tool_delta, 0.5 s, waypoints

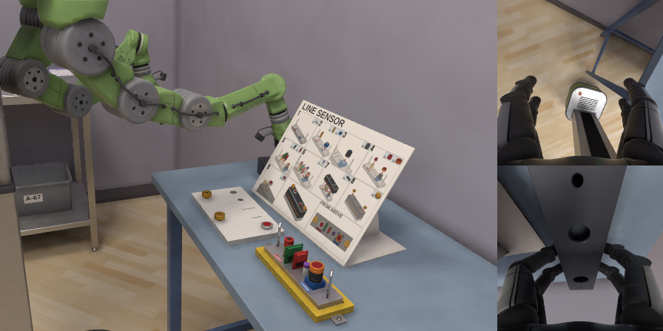R 174 552 1418, 35 93 11, -31 0 95, 52, tips 19 -33 146, 18 34 146, -18 34 146, -18 -33 146. L -301 492 1608, 21 98 0, 70 -15 -70, 126, tips 18 74 147, 18 -74 147, -18 -74 147, -18 74 147. Base. Camera 598, 2 38 93, 100 -6 0

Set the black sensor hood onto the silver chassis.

R487501469500500500485t500526491i500463486m500462486r500536487 L500500500 B500500500
